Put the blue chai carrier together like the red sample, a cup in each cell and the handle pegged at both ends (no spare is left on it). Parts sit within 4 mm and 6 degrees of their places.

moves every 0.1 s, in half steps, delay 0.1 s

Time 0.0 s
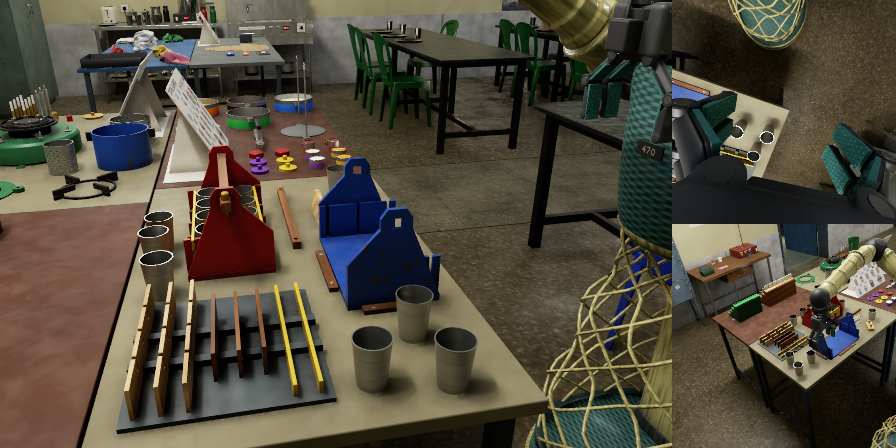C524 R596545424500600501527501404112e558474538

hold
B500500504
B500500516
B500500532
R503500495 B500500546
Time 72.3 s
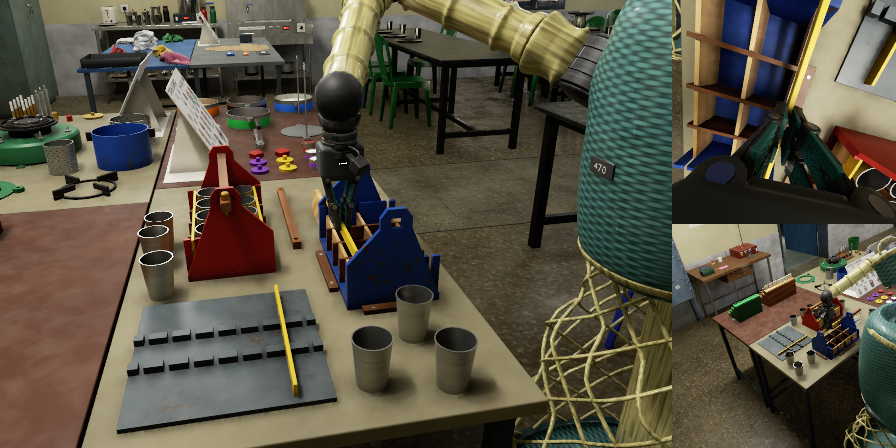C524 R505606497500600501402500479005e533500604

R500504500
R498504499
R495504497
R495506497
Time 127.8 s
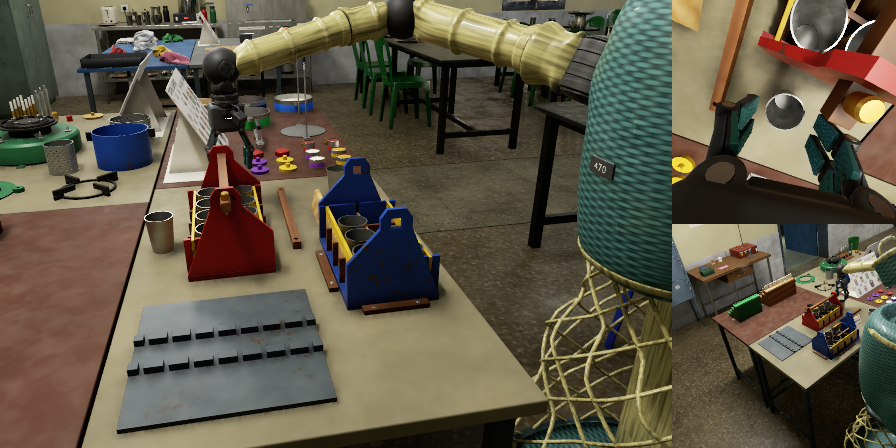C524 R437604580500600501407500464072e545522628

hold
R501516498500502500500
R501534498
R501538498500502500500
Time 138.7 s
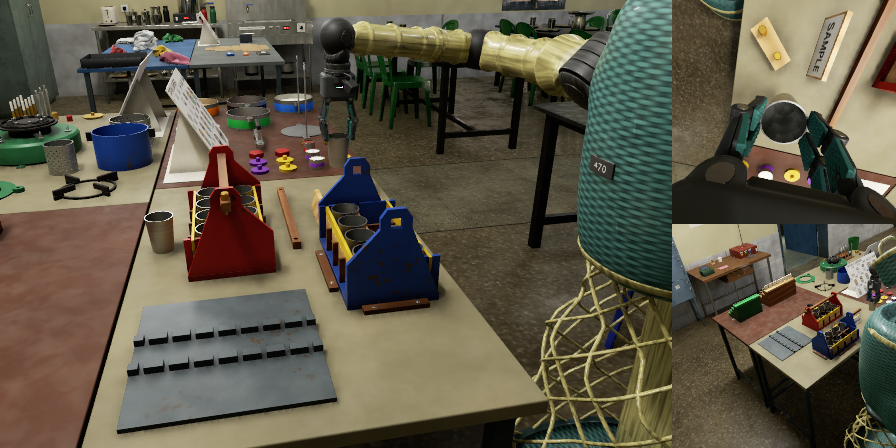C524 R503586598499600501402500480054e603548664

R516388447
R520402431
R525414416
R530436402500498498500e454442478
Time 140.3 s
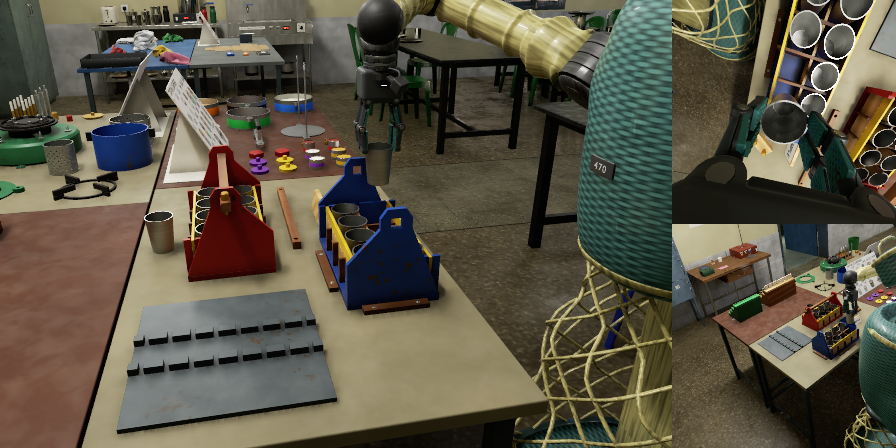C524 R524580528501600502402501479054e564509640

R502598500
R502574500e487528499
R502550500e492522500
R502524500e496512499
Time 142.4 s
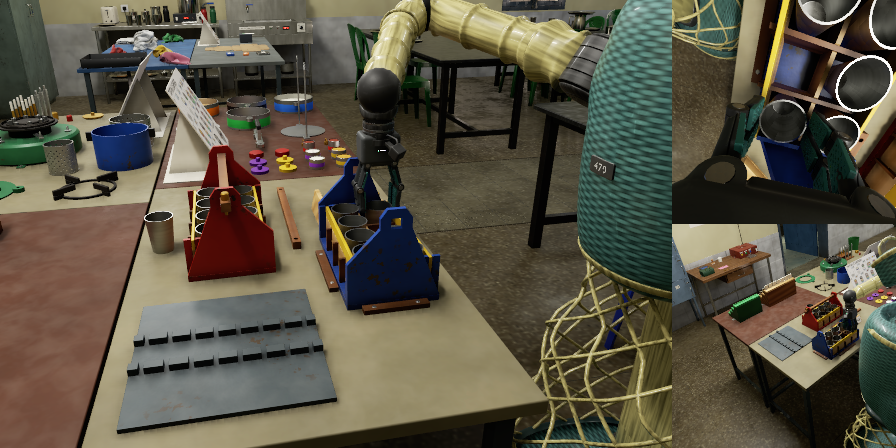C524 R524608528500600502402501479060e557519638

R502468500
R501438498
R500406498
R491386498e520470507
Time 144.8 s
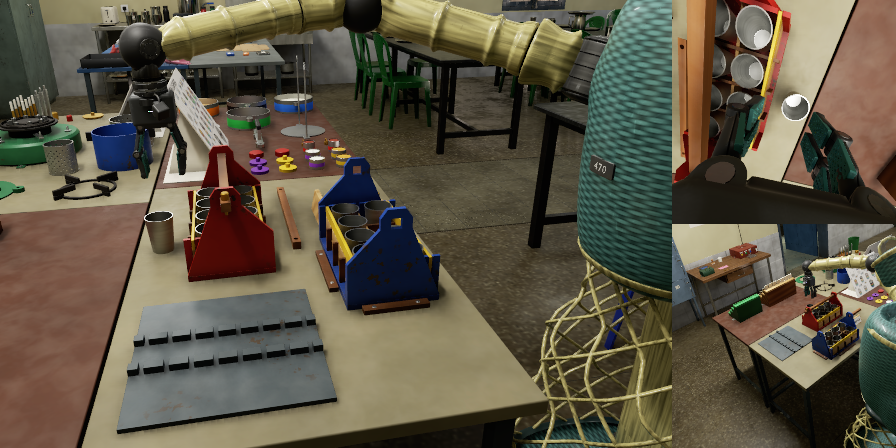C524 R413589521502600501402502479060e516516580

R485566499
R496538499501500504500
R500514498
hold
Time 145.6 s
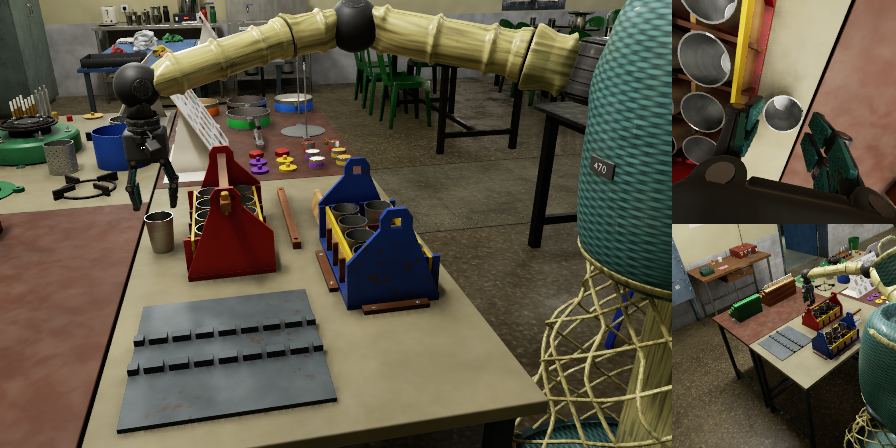C524 R408604521500600501402500479060e513524576

R500526500
R500528500
R502526500500502500500
R502520500
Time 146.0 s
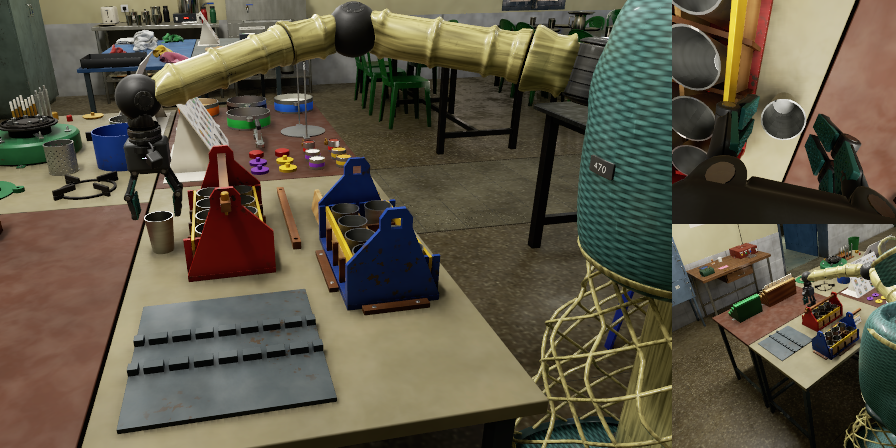C524 R408610521500600501402501480072e512527576

hold
hold
hold
hold
R500500500500500500477
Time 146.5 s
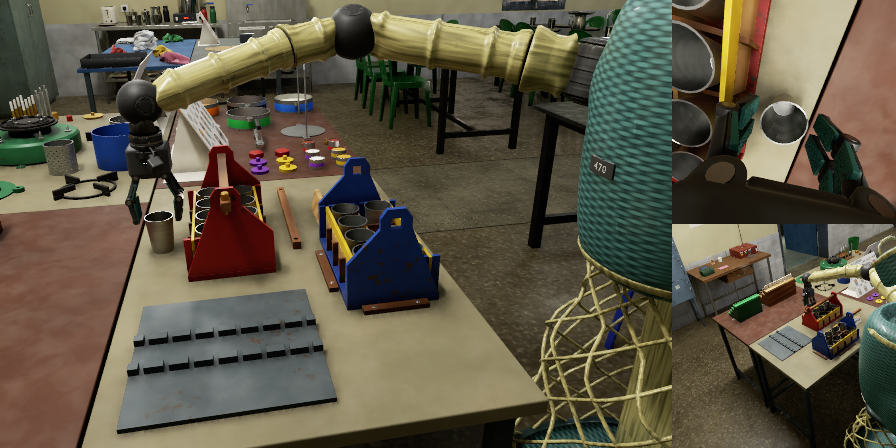C524 R409612521500600501402501480072e512528576

hold
hold
hold
hold
R501500498500500500494
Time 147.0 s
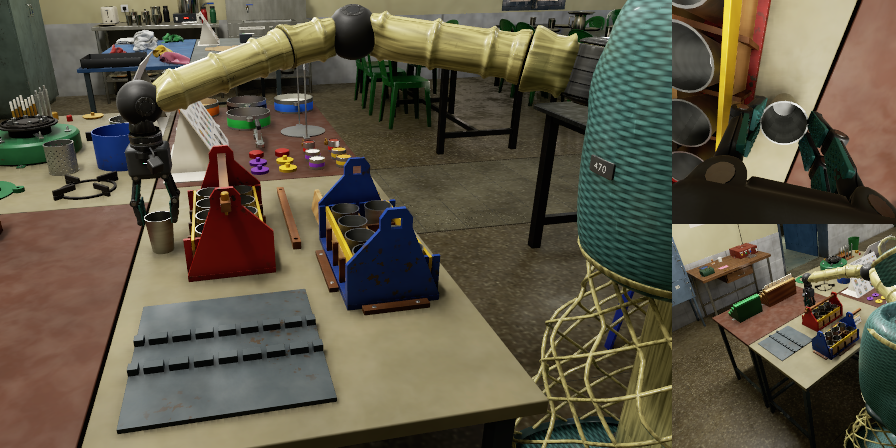C524 R408612521500600501402501480054e512528576

R501488498
R501466498
R504436499
R510404500
R518386498
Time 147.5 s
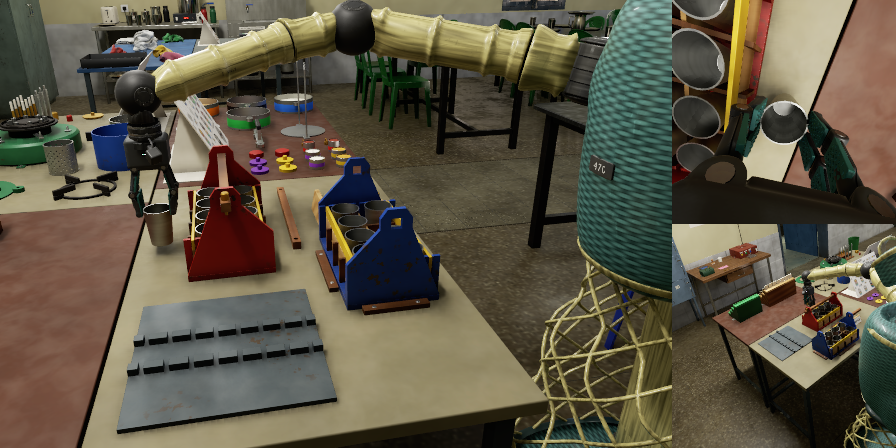C524 R409605521500600501402500480054e513524577

R530382497
R546386495
R562392493
R579404493
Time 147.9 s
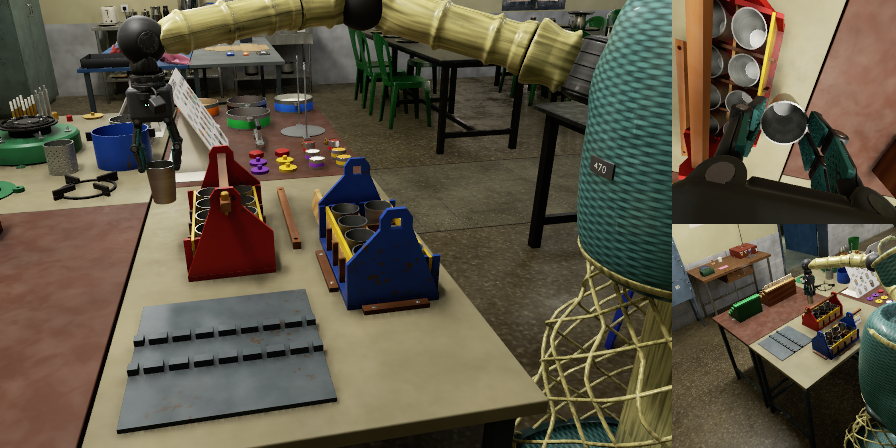C524 R415580520500600501402500480054e518511583

R593418492500498498500
R603432492
R611448490
R618462488
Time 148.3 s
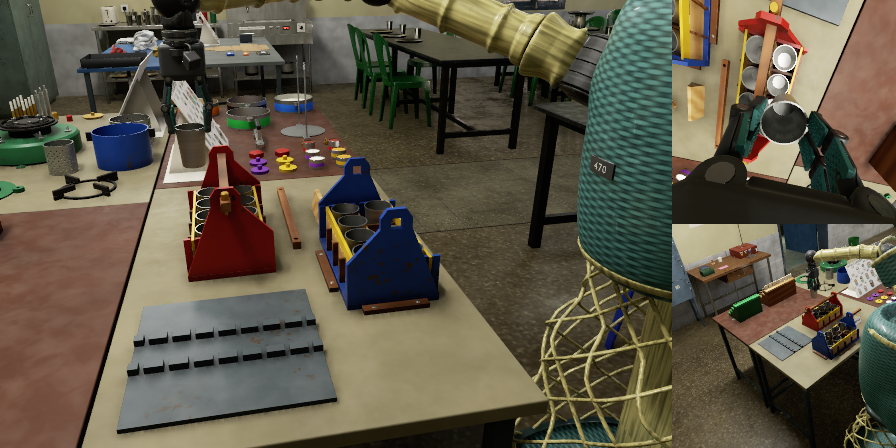C524 R435562519499600501402499479054e528500595

R623474489
R625482488
R625492488e539496552
R625500488e536502549
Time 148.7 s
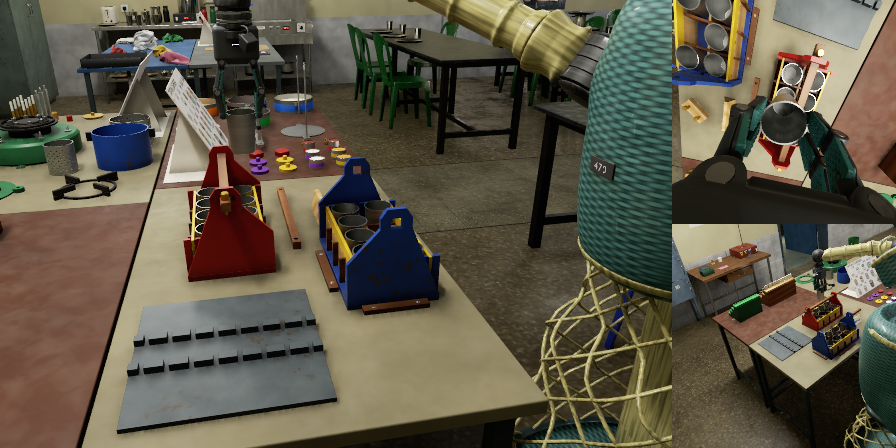C524 R461556517499600502402499480054e539494609

R625504488
R625510488
R623516489
R621526489
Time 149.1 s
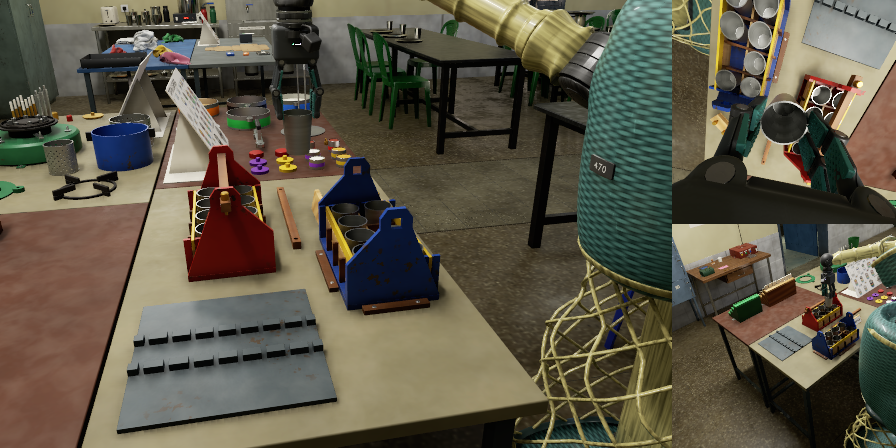C524 R488557514499600502402499480054e547494619

R619536490
R613550489e514518523
R602568490
R584588492
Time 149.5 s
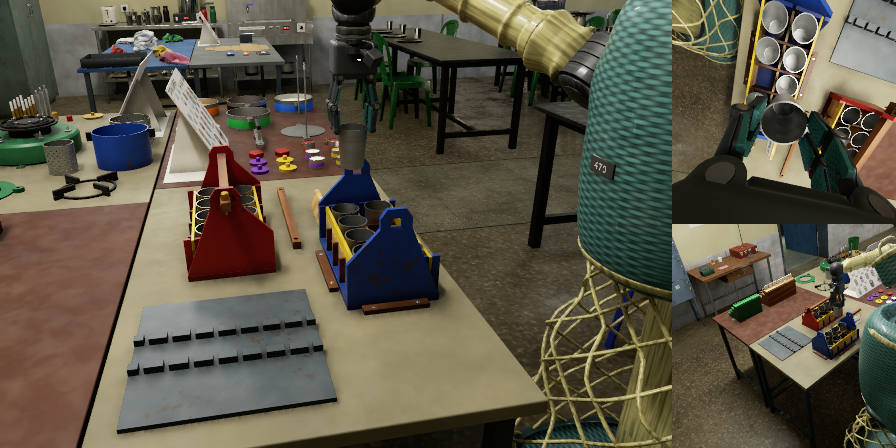C524 R514564512499600502402499480054e553496625

R561604496
R536610497500498498500
R516604498e474542494
R506586499
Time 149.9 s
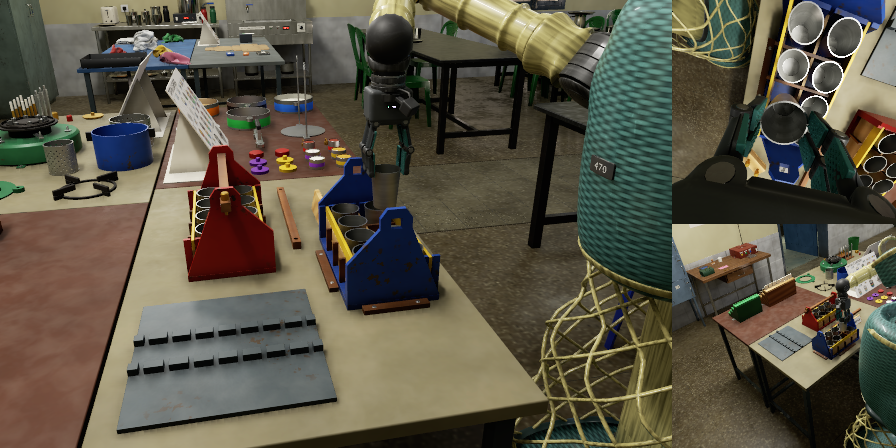C524 R528586511500600502402500479054e550502626

R502562500
R500534500
hold
hold
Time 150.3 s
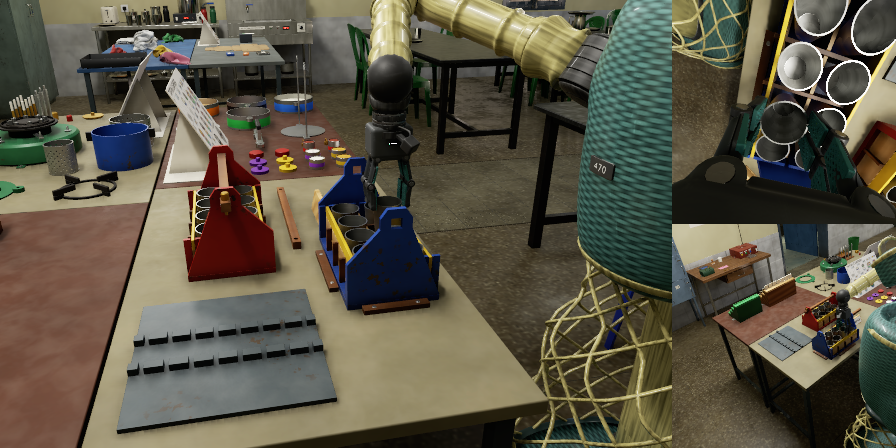C524 R528601511500600501402500479054e546508624

hold
R501500498
R500510498
R500526500
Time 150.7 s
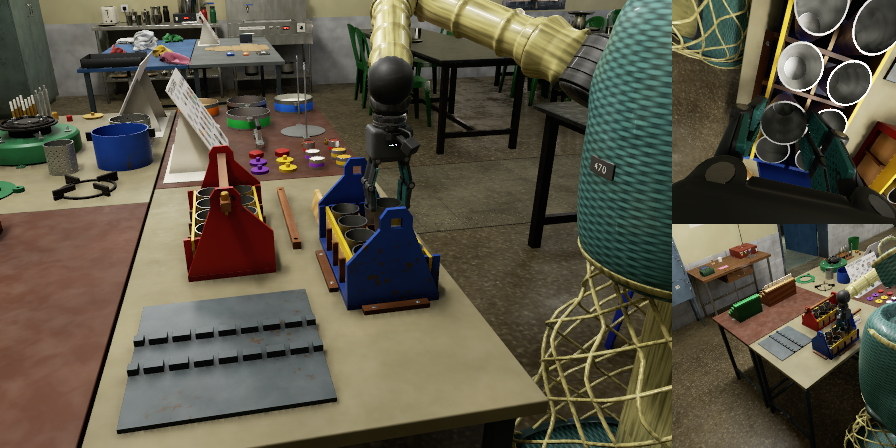C524 R528601511500600501402500479054e546508624

R498532500
R500528500
R502520500
R500510498
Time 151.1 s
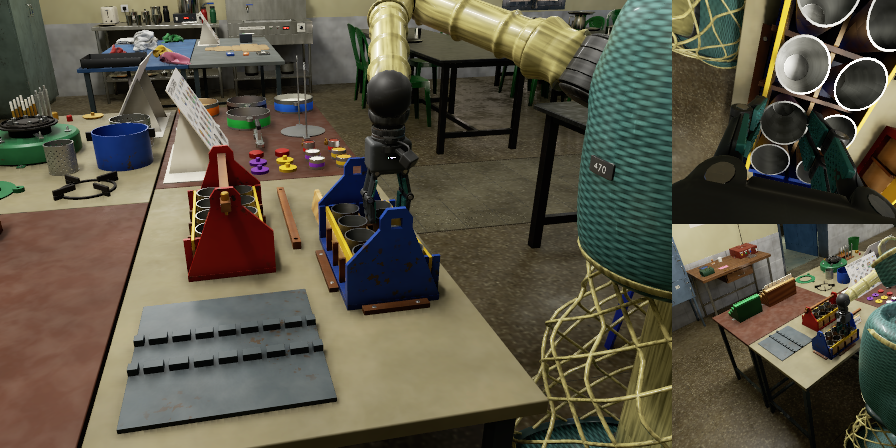C524 R528608511500600501402500479054e544510623

R500504498
hold
hold
hold
R500498500500500500510
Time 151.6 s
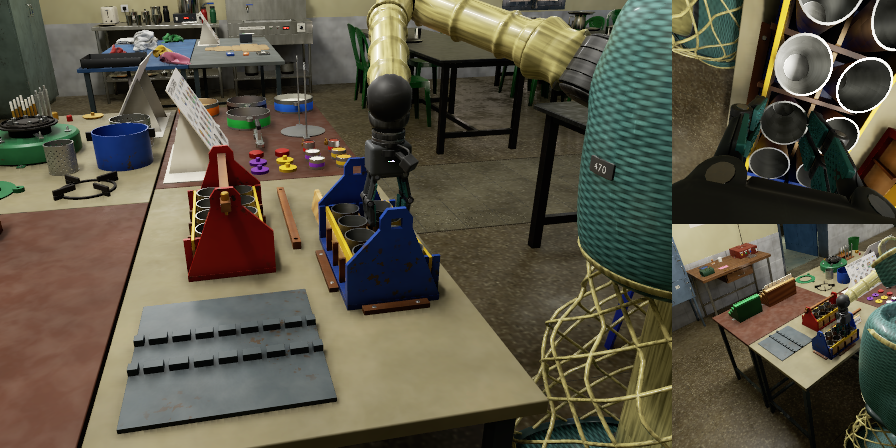C524 R528609511500600501402500479054e543511623

R500500500500500500505
hold
hold
R501490498
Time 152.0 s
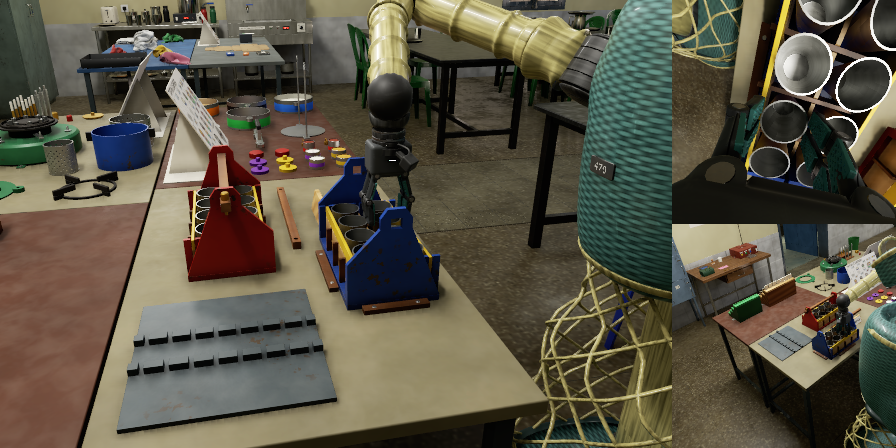C524 R528608511500600501402500479059e543511623

R501470498
R499440502
R492412510e532476523
R479400526e543482535
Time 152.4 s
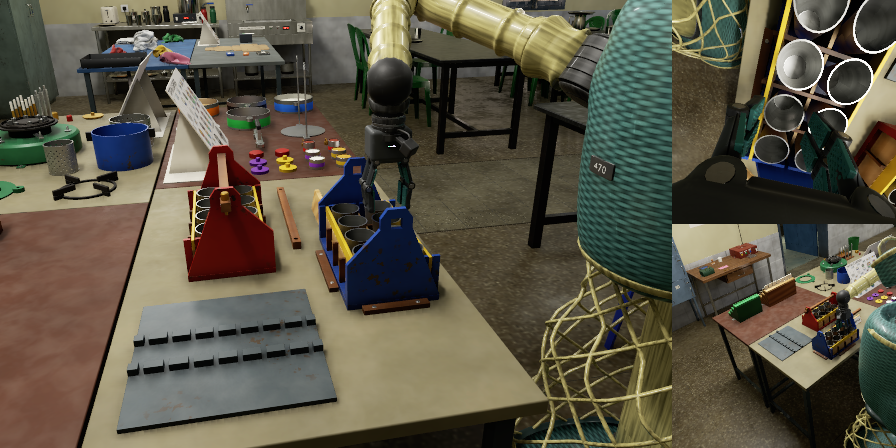C524 R528599512500600501402500479059e546508624

R464404546e552492545
R448420566
R435442581
R427464592
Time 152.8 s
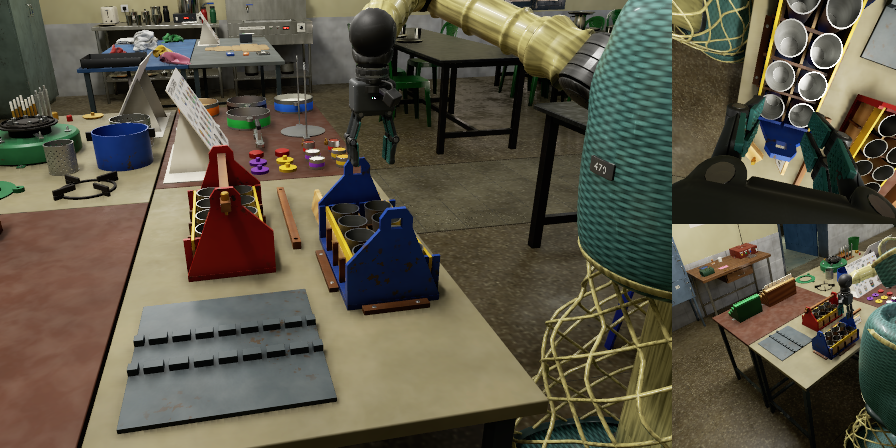C524 R519580523500600501402500479059e557506634

R424482594
R423496597
R423504597
R425512596
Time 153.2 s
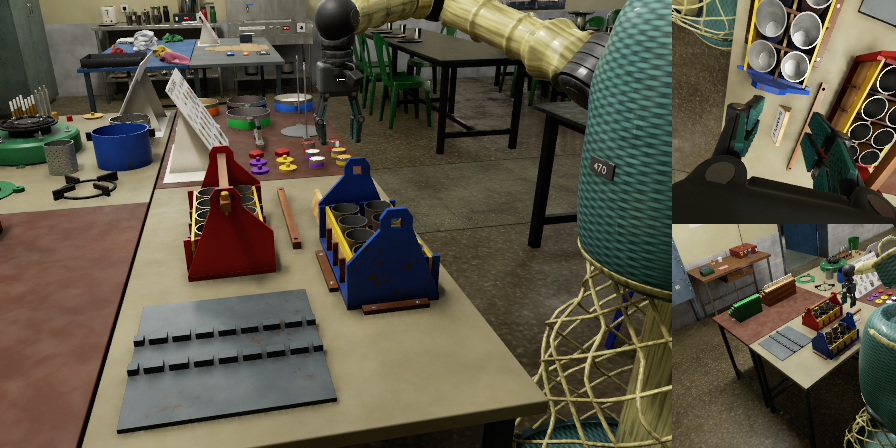C524 R502576544500600500402501479059e567513644

R425520596
R425528596
R426538594e510532514
R431550589
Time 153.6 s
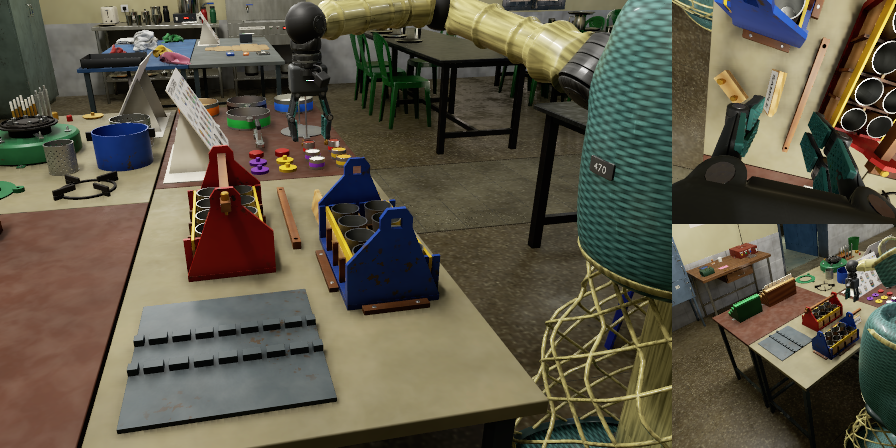C524 R485581565501600500402501479059e572519648

R436562583
R442576576
R451592563
R462600548
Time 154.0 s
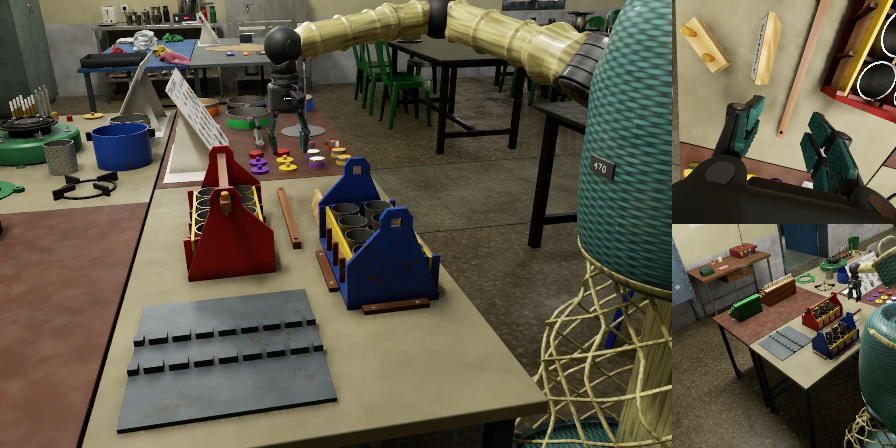C524 R472595583501600501402501479059e571524649

R477602532
R488586517
R496562507
R500536500
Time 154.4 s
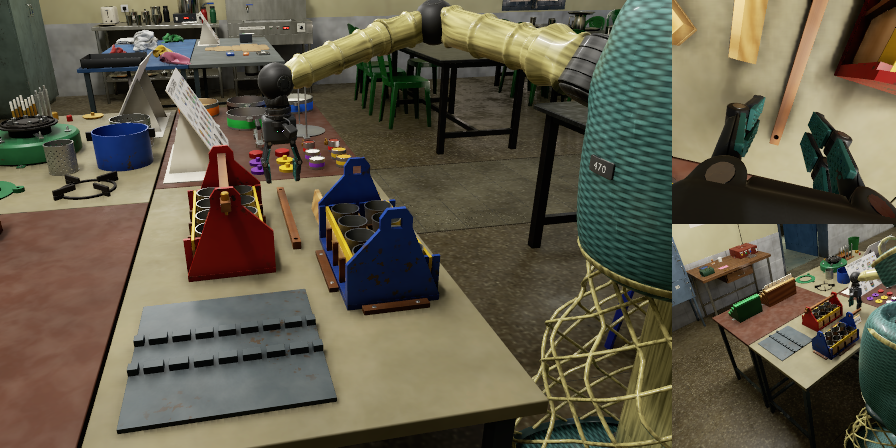C524 R467615589501600501402501479059e568528648

R502514500
R502502500
hold
hold
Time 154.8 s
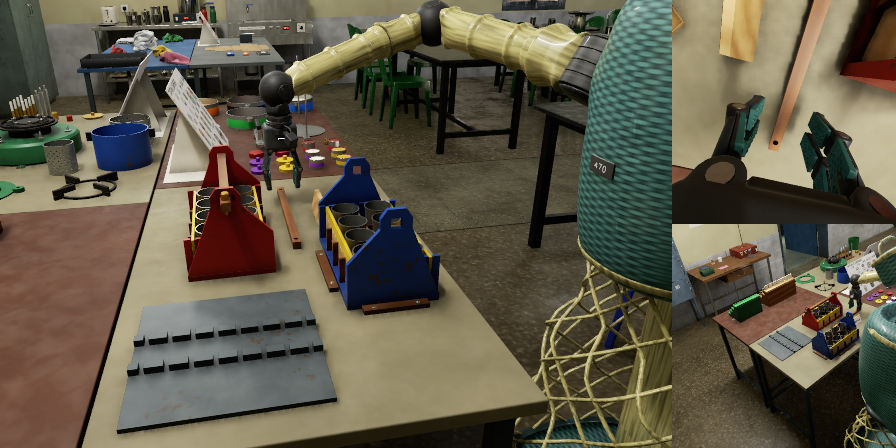C524 R467619589500600501402500479059e567529647

R500510498500500500475
R500522498
R500532498
R500536498
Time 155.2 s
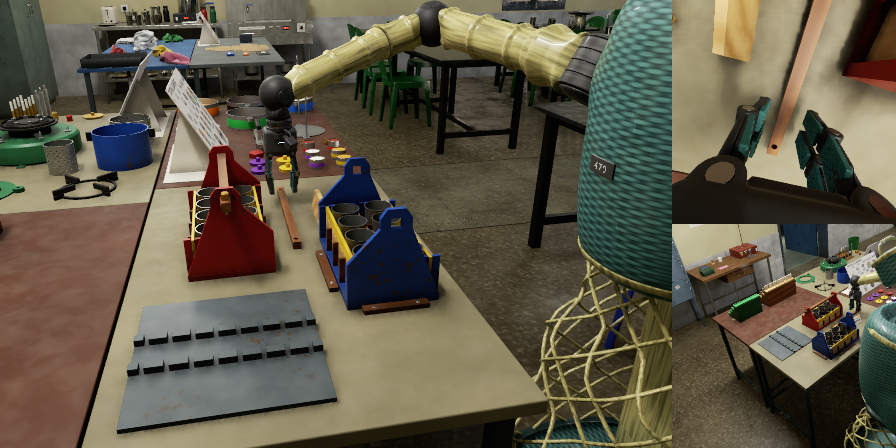C524 R467622589500600501402501479035e567529647

R500532498
R502526500
R502514500
hold
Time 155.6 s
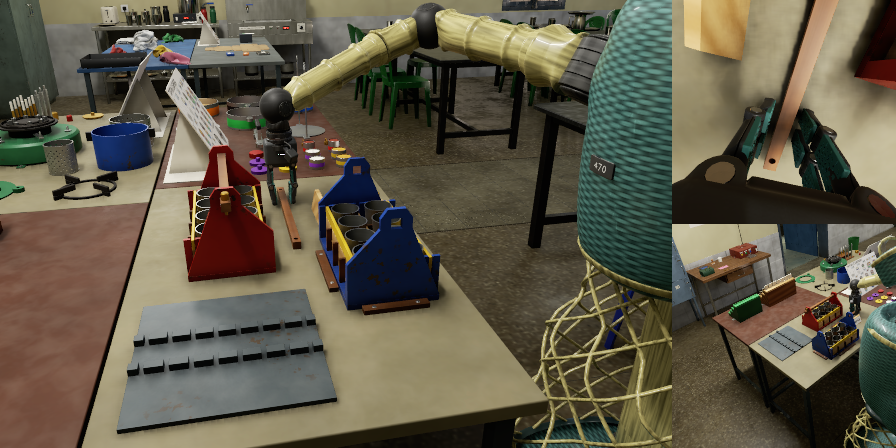C524 R467629589501600501402501479034e565531646

hold
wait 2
R502498500500500500466
hold
hold
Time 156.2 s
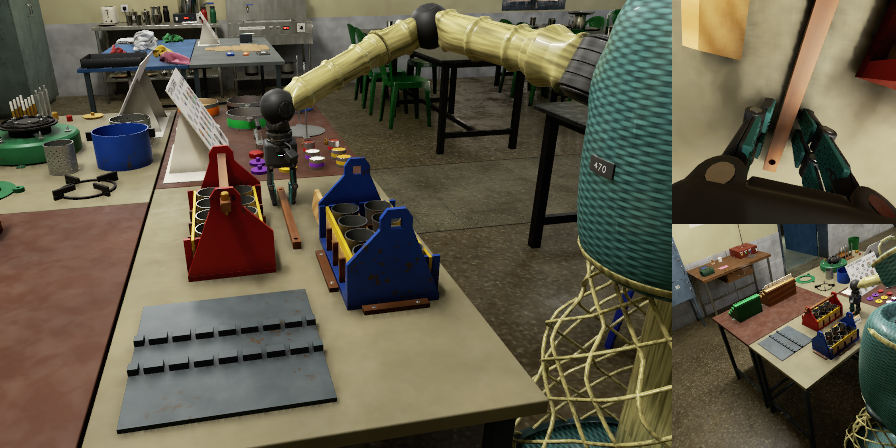C524 R467629589500600501402501479032e565531646

R500500498
R500496498
R501478498
R503456495
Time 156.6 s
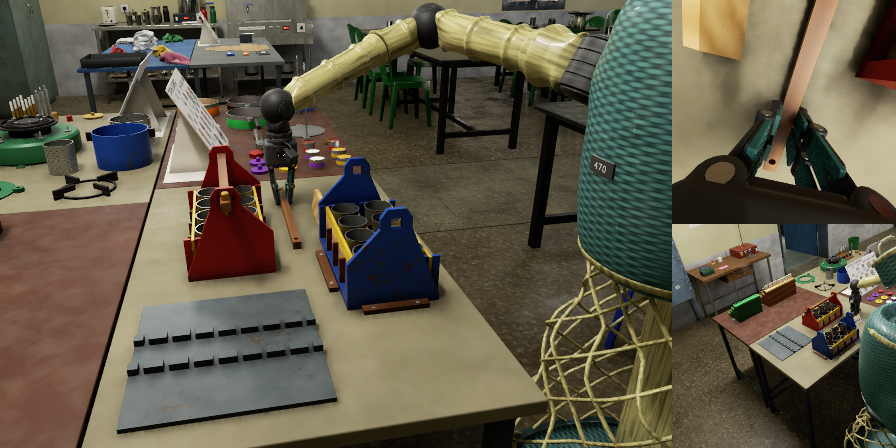C524 R467629589500600501402501479017e565531646

R508428482502500501500e512488505
R516406465504498501500e512486505
R526402446506494499500e504478499
R531406431508492498500e491466488
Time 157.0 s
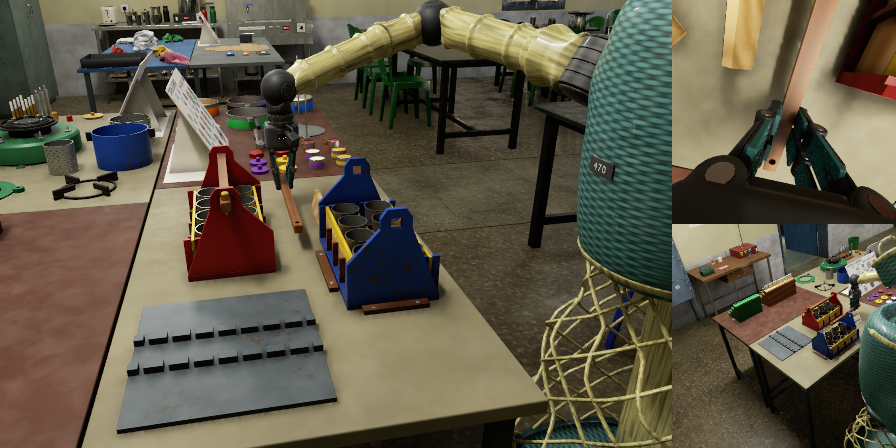C524 R469614585499600503402500478017e568528648

R536414419510490500500
R539420414515488501500
R541424414517486502500
R542426412517484502500
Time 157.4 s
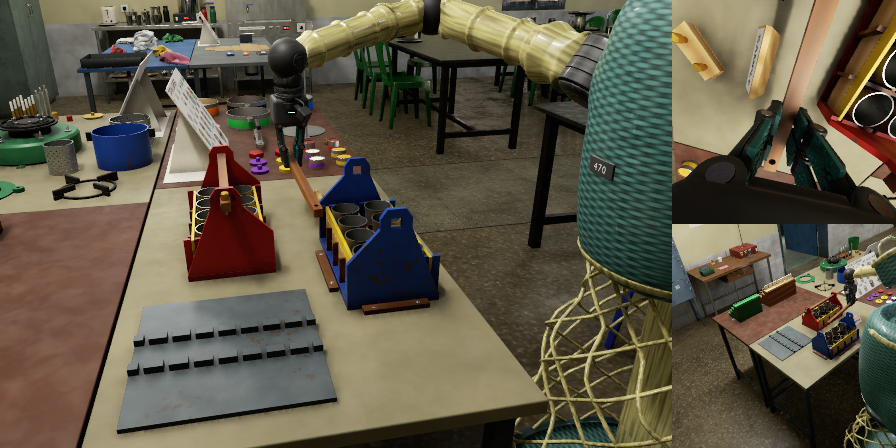C524 R476595569498599511404501471017e565520644

R542426410515484503500
R542428410515484503500
R544428409515486503500
R544432409513488501500e464442443
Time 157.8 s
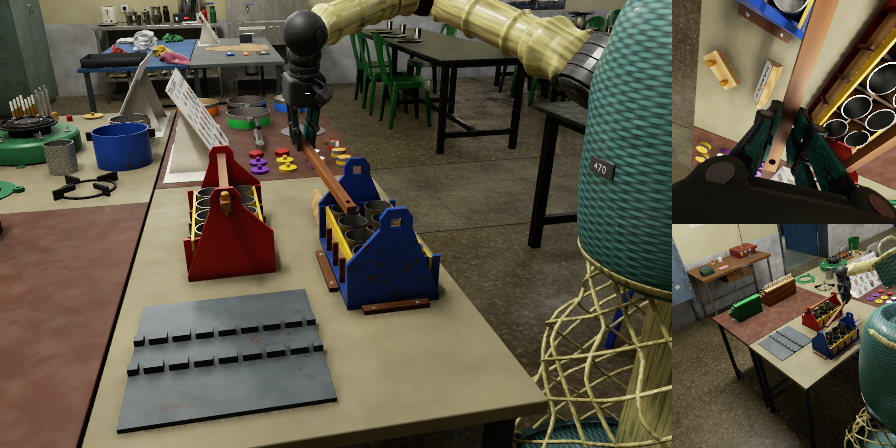C524 R485579550493597523408502460017e558507635

R542448412508490500500e464452445
R536470419504494501500
R524500447
R512520472500498500500
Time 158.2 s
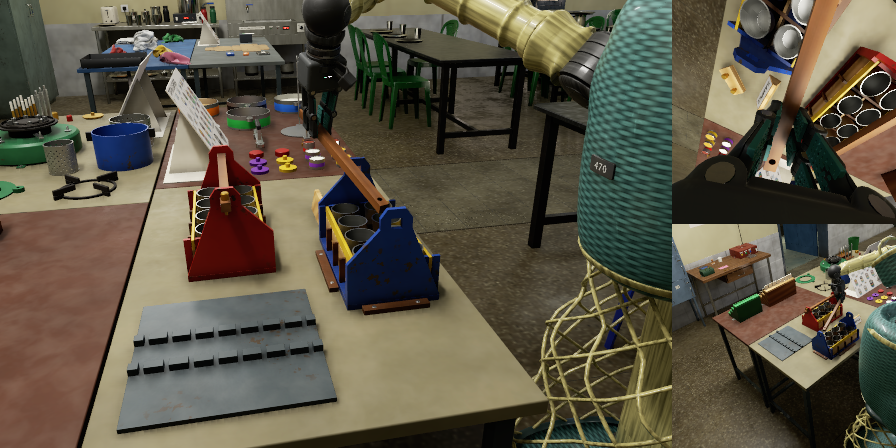C524 R494568532489595530411504454017e550496623

R504520491
hold
hold
hold
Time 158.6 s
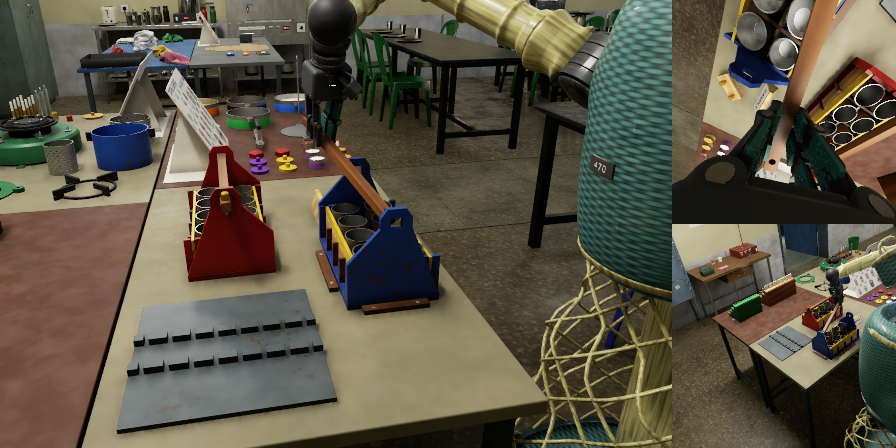C524 R495571528489595530412504453017e548495621

hold
R506502492
R511504485
R508504484
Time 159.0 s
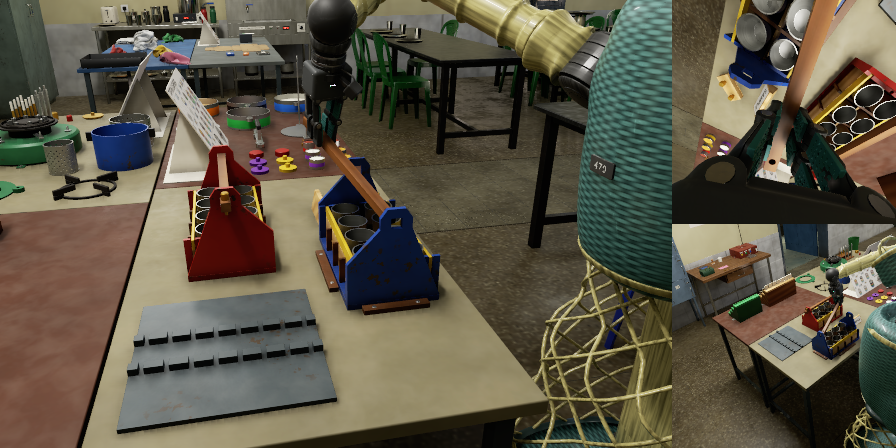C524 R496572528489595529412504453017e548495620

R503502489498500499500
R501500496495500497500
R502498500495500497500
R502498500495500497500
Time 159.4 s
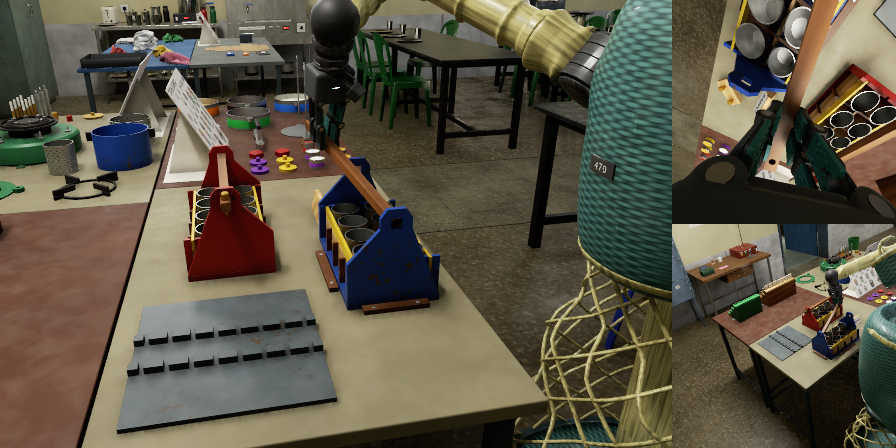C524 R497572525489595528412504453017e547495619

R500498500493502498500
hold
R504500501494506499500
R521514511489514498500
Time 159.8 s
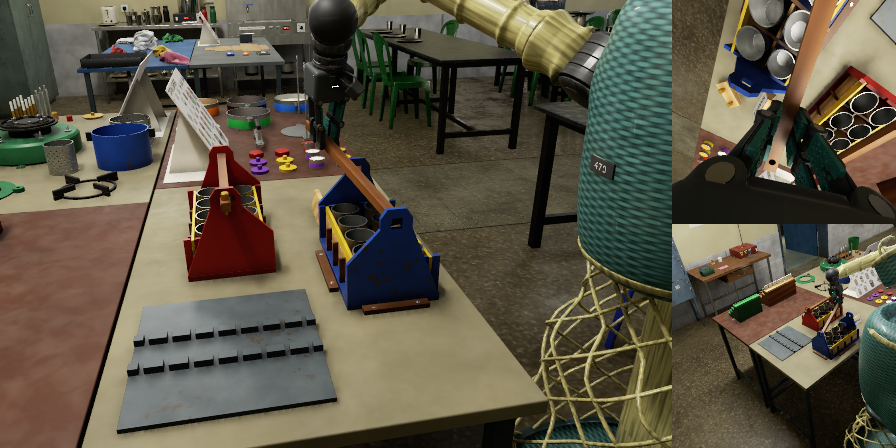C524 R497572526491596526412504453017e548496621

R538530522483520496500
R551534525483524496500
R552528520485524497500
R535516508491516498500
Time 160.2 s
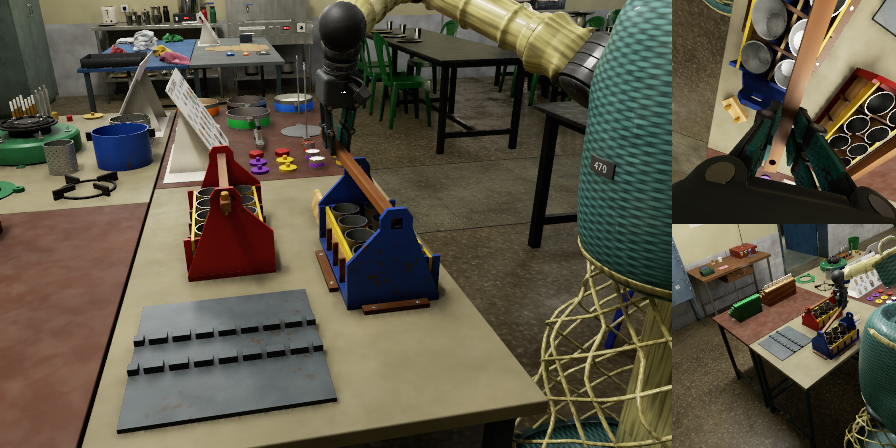C524 R505578530494598518406501465017e554502629

hold
hold
hold
R519506502496508499500
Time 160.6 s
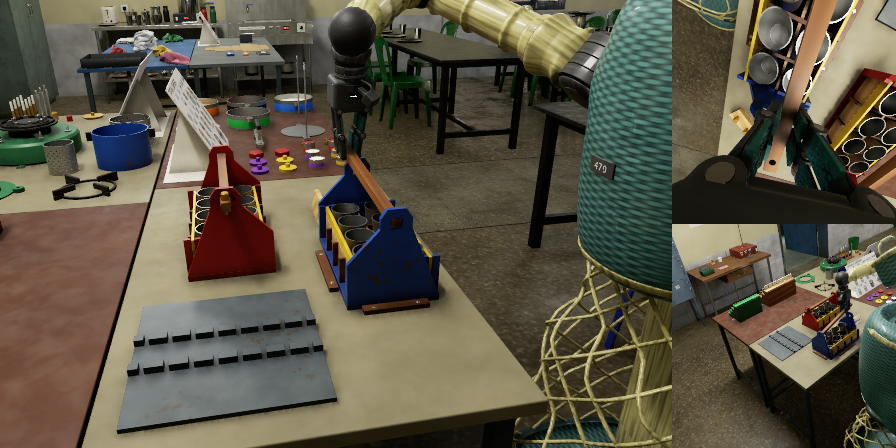C524 R509580531496599515404501471017e556504632

R535514500494514499500e515520519
R534512488494512499500e504514507
R524508472498506499500e487496487
R517508451e469482466
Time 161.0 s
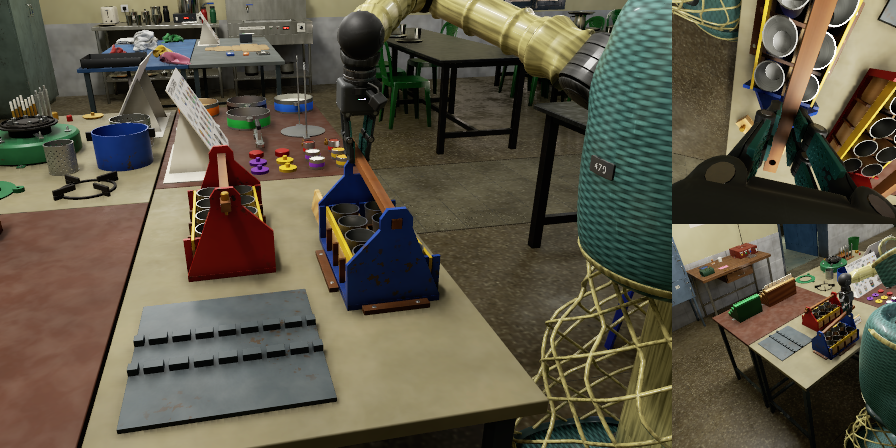C524 R514582531497599512402500478017e558507635

R513508443500500500500e465478459
R512506448e463482456
R510510456e467490465
R506514474496500499500e484498483
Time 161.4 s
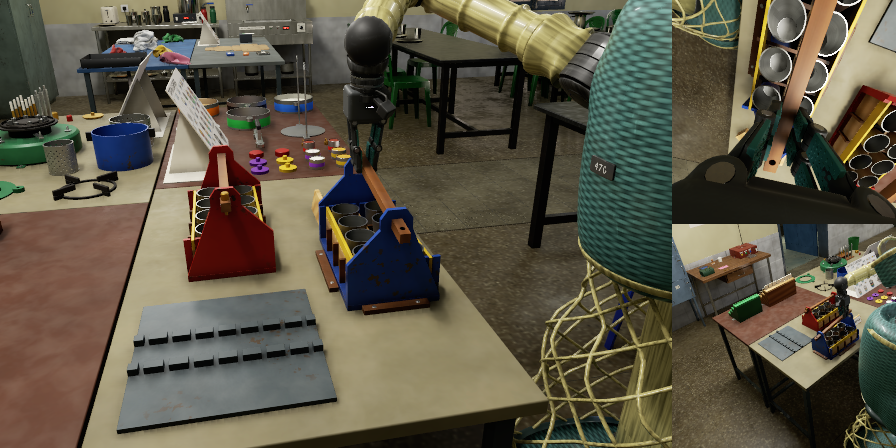C524 R517584520498599512402500479017e551503627

R503518489493500498500
R501528498487500497500
R499528504487500497500
R499520504489500498500
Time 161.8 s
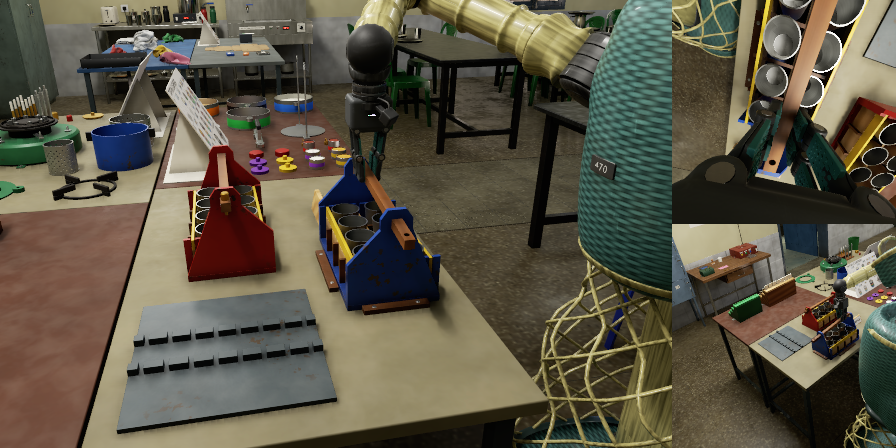C524 R518588516499600505402500479017e550505627

R500514500494500499500
hold
R500502500500500500500
hold
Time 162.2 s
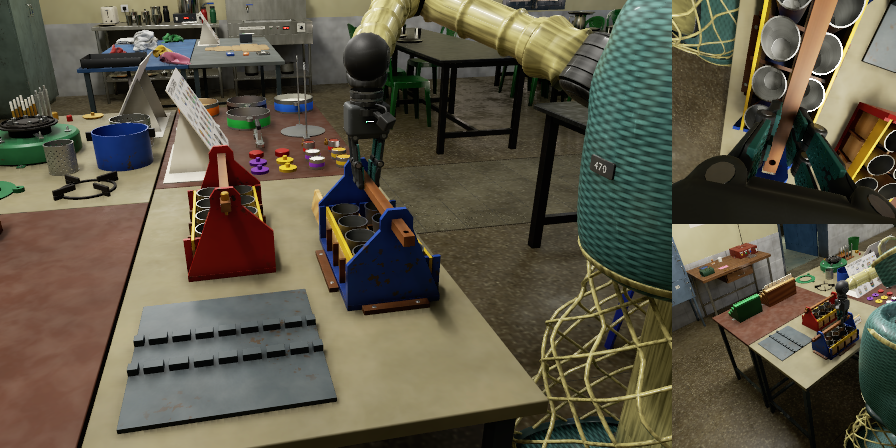C524 R518591517500600499402500479017e551509630

hold
R502498500
hold
R500500502
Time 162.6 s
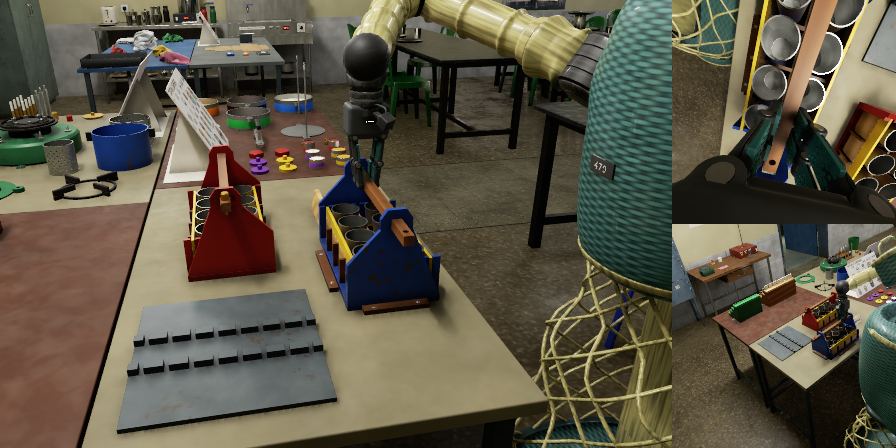C524 R518591517500600499402500479017e552509630

hold
R499500504
R499500504
hold
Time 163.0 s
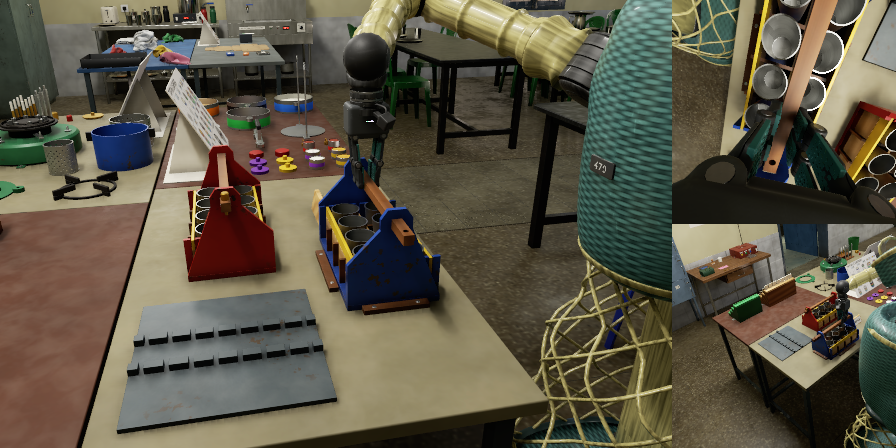C524 R518591517500600499402500479017e552509631

hold
hold
R499498506
R497500515
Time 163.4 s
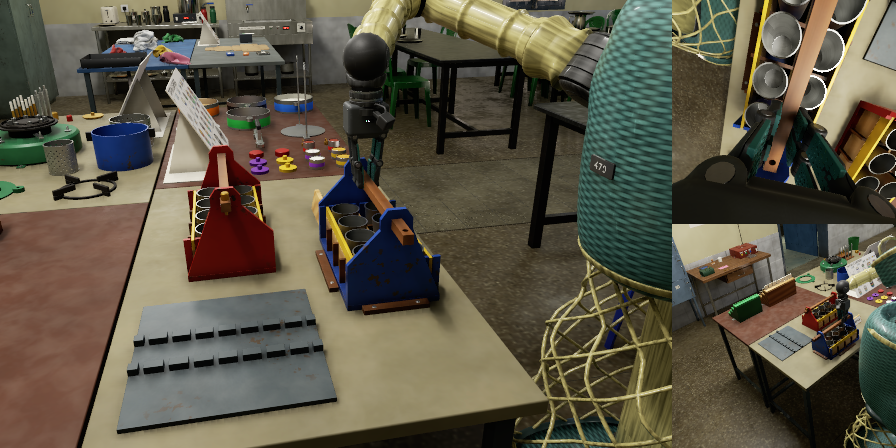C524 R518591518500600499402500479017e552509631

R496500526500500500500
R493500532
R494498528
R496498519
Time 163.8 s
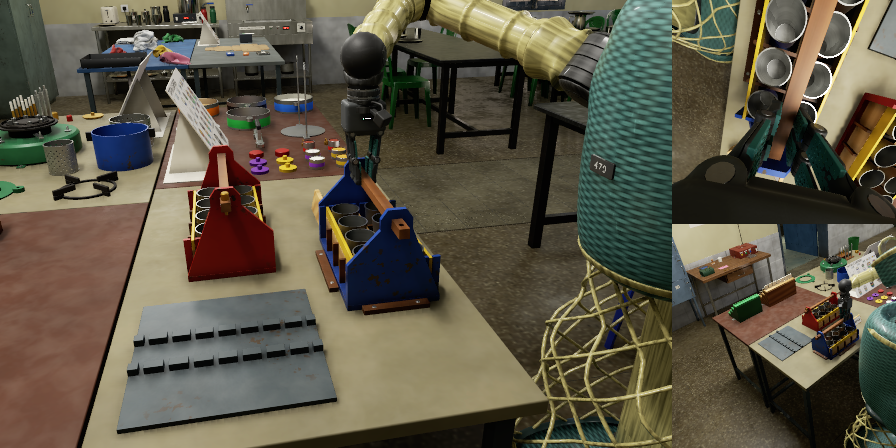C524 R516592524500600499402500479017e556512635

R498500509
hold
hold
R500498500
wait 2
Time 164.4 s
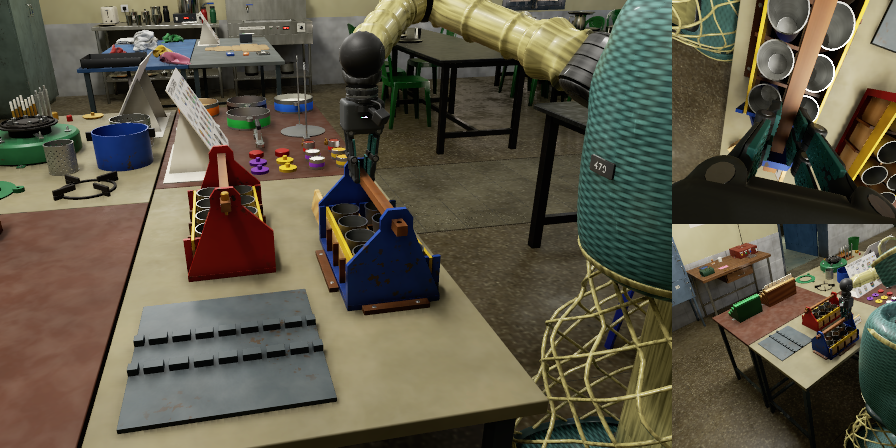C524 R516591526500600499402500479017e558513638

R500500498500500500511
hold
hold
hold
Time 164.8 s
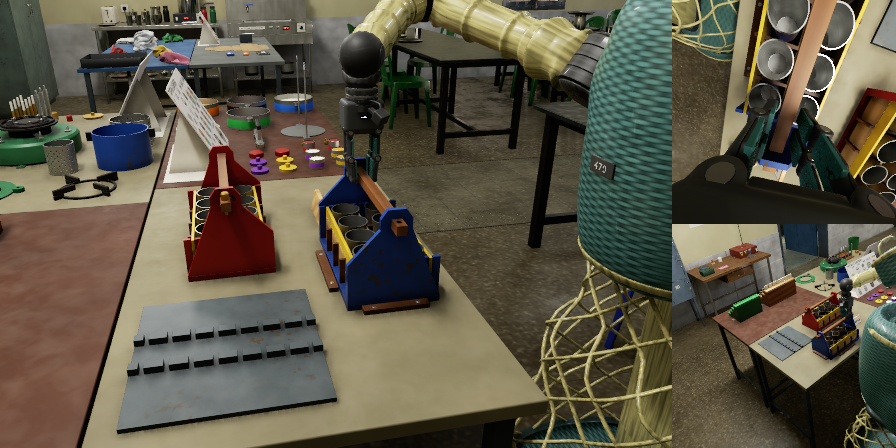C524 R516591526500600499402500479028e558513637

R502488500
R502468500
R502442501
R501418504e516486506
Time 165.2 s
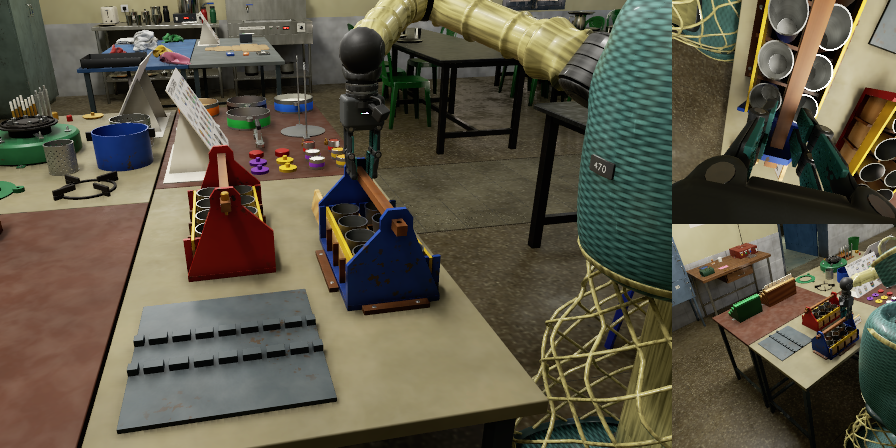C524 R516588526500600499402500479028e559512638

R509420531e537500526
R520446573e569528555
R530472606502500500500e590560573
R533494618
